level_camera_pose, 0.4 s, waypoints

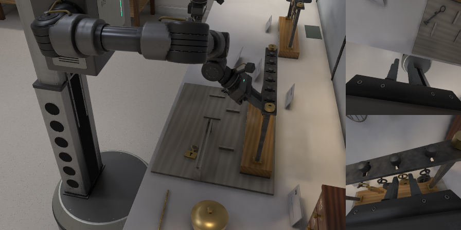R 298 693 899, 80 58 -19, -23 1 -97, 27. L 110 666 1378, 0 100 0, -23 0 -97, 24. Base. Camera 1647, 0 64 77, 100 -1 0
R575673475580558481477501403027 L528666595500600500477500403024 B500500500

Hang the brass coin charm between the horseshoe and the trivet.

R574673475580558481477500403033
